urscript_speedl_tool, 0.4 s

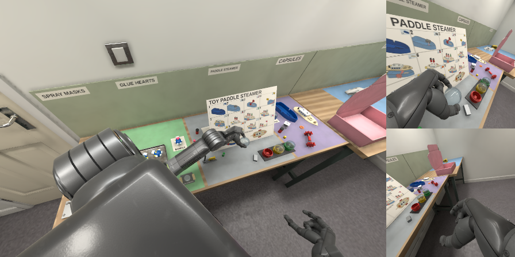R 375 562 61, -16 65 74, 98 0 21, 40, tips 15 9 125, 15 84 125, 6 43 75, -10 40 66, -21 39 60. L 254 544 375, 76 64 -14, -18 0 -98, 29, tips 15 -16 124, 15 -75 125, 6 -45 62, -10 -43 56, -22 -42 51. Base. Head 45 50. Camera 671, 0 77 64, 100 0 0

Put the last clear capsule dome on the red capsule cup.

speedl(in_tool([0.000, 0.000, 0.000, 0.00, 0.00, 0.00]), a=5) # right
rq_move(147) # right
set_thumb([0.000, 0.000, 0.000]) # right
set_index([0.000, 0.000, 0.000]) # right
set_middle([0.000, 0.000, 0.000]) # right
set_ring([0.000, 0.000, 0.000]) # right
set_little([0.000, 0.000, 0.000]) # right
speedl(in_tool([0.081, -0.049, 0.200, -0.16, -0.01, 0.15]), a=5) # left
rq_move(219) # left
set_thumb([0.000, 0.000, 0.000]) # left
set_index([0.000, 0.000, 0.000]) # left
set_middle([0.000, 0.000, 0.000]) # left
set_ring([0.000, 0.000, 0.000]) # left
set_little([0.000, 0.000, 0.000]) # left
set_base([0.000, 0.000, 0.000])
set_head([0.00, 0.00])
